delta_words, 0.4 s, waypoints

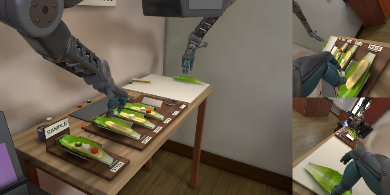R 285 383 1474, -1 100 0, -51 0 -86, 85, tips 15 -3 124, 24 97 126, 6 97 126, -10 40 66. L -115 384 812, -24 94 23, -70 0 -71, 7, tips 16 -32 125, 15 -65 125, 6 -44 66, -10 -41 59. Base. Camera 479, 1 37 93, 100 -2 0

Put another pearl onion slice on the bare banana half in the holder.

R right 0 open 1t500501500i500500500m500500499r500500499 L right 17 near 12 cw 1 close 7t499495498i501505499m500500500r500500500 B500500500
